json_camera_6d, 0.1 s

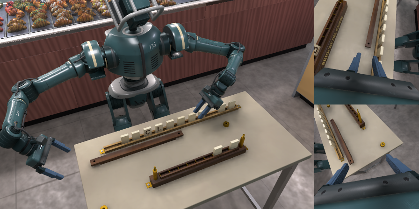R -349 216 963, 67 53 52, 4 68 -74, 110. L 195 42 1219, -55 76 36, -38 -61 69, 34. Base. Camera 1834, -3 -74 -67
{"right": {"position": [-0.349, 0.216, 0.963], "rotation": [0.741, -0.515, -0.431, 0.042, 0.676, -0.736], "gripper": 0.110}, "left": {"position": [0.195, 0.042, 1.219], "rotation": [-0.743, -0.243, -0.623, -0.384, -0.608, 0.695], "gripper": 0.034}, "base": [0.000, 0.000, 0.000]}

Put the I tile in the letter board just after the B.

{"right": {"position": [-0.349, 0.216, 0.963], "rotation": [0.741, -0.515, -0.431, 0.041, 0.676, -0.736], "gripper": 0.110}, "left": {"position": [0.180, 0.021, 1.256], "rotation": [-0.741, -0.249, -0.624, -0.375, -0.617, 0.692], "gripper": 0.034}, "base": [0.000, 0.000, 0.000]}
